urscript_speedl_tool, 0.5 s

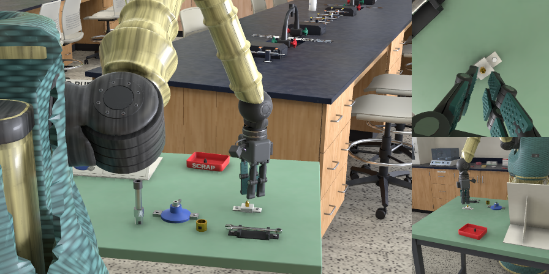R 125 656 1499, 0 100 0, -45 0 90, 20. Camera 1575, 0 32 95, 100 0 0

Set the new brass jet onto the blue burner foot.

speedl(in_tool([0.002, -0.002, 0.017, 0.00, 0.00, 0.09]), a=5)
rq_move(209)
